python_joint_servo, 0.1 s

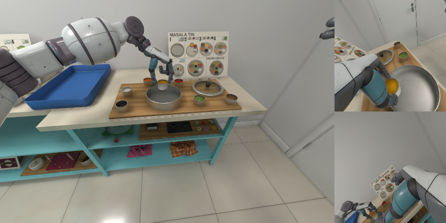R joints 67 65 9 137 -101 62 -83, 593 -227 1213, 29 90 -32, 95 -30 5, 119, tips 21 -14 152, 30 130 154, 6 130 155. L joints 127 49 -82 84 117 -71 -29, 809 199 957, -17 -9 -98, -44 90 -1, 32, tips 21 -21 153, 22 -92 155, 9 -55 81. Torso joints 287. Camera 257 22 1244, 73 20 -65, 27 -96 0
right.servo_j([1.174, 1.127, 0.159, 2.392, -1.762, 1.089, -1.450])
right.gripper.move(0.119)
right.move_thumb(0.021, -0.014, 0.152)
right.move_index(0.030, 0.130, 0.154)
right.move_middle(0.006, 0.130, 0.155)
left.servo_j([2.215, 0.862, -1.438, 1.465, 2.051, -1.232, -0.500])
left.gripper.move(0.032)
left.move_thumb(0.021, -0.021, 0.153)
left.move_index(0.022, -0.092, 0.155)
left.move_middle(0.009, -0.055, 0.081)
torso.move(0.287)

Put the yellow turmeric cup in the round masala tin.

left.servo_j([2.186, 0.866, -1.436, 1.472, 2.038, -1.211, -0.510])
left.gripper.move(0.017)
left.move_thumb(0.021, -0.032, 0.152)
left.move_index(0.023, -0.082, 0.153)
left.move_middle(0.009, -0.055, 0.080)
